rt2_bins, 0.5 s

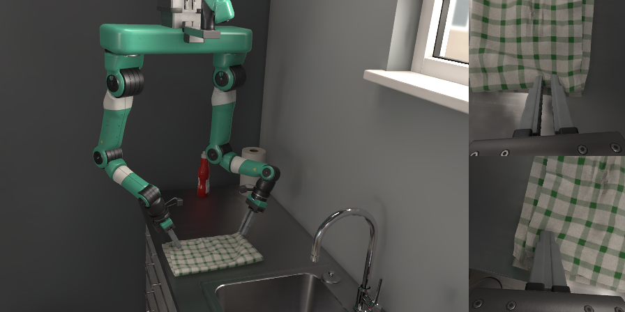R 109 -44 18, 1 45 -89, 100 -2 0, 0. L 178 194 59, -1 -42 -91, -100 1 0, 11. Base. Camera 1565 -688 927, -81 48 -33, 49 87 6

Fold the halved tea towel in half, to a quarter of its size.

0 128 128 128 128 128 128 255 125 142 112 127 128 122 254 128 128 128
